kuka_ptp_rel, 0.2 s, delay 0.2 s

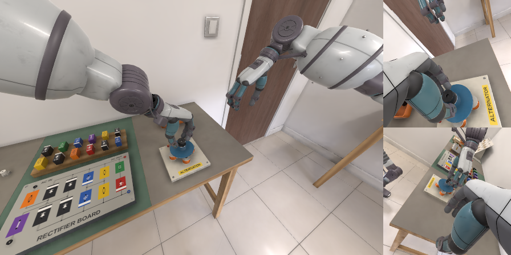R joints 115 75 -62 102 124 -90 -59, 618 -393 182, 0 0 -100, -2 100 0, 60, tips 21 18 153, 30 98 155, 5 99 154. L joints 169 19 -133 122 91 -17 38, 592 -112 97, -1 0 -100, -46 89 0, 34, tips 21 -30 153, 30 -85 154, 6 -85 154. Torso joints 291. Base. Head -20 39. Camera 254 -31 432, 73 -27 -63, -35 -94 0

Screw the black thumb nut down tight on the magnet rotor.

R: PTP_REL {A1 -0.15, A2 0.07, A3 -0.06, A4 -0.01, A5 0.00, A6 0.10, A7 -0.16}
R: GRIP(60.1)
L: PTP_REL {A1 -3.03, A2 1.38, A3 4.05, A4 1.23, A5 -5.73, A6 -8.46, A7 10.32}
SET_torso({t1 1.2})
